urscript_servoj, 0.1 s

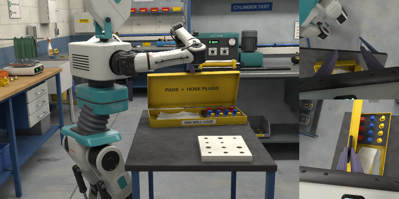R joints 96 34 -73 101 -105 94 103, 554 -127 282, 47 6 -88, -54 -77 -34, 10. L joints 112 32 -107 135 100 -73 69, 281 98 131, 0 -1 -100, 49 87 0, 77. Torso joints 371. Base. Camera -877 -1569 576, 60 77 -22, 78 -62 -3
servoj([1.6746, 0.5993, -1.2674, 1.7640, -1.8357, 1.6488, 1.7941]) # right
rq_move(235) # right
servoj([1.9558, 0.5511, -1.8735, 2.3534, 1.7434, -1.2729, 1.2102]) # left
rq_move(102) # left
set_torso([0.371])
set_base([0.000, 0.000, 0.0000])

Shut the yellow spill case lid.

servoj([1.5715, 0.7888, -1.1851, 1.9237, -1.8205, 1.5268, 1.7847]) # right
rq_move(238) # right
servoj([1.9562, 0.5483, -1.8736, 2.3523, 1.7438, -1.2739, 1.2117]) # left
set_base([0.000, 0.000, 0.0003])
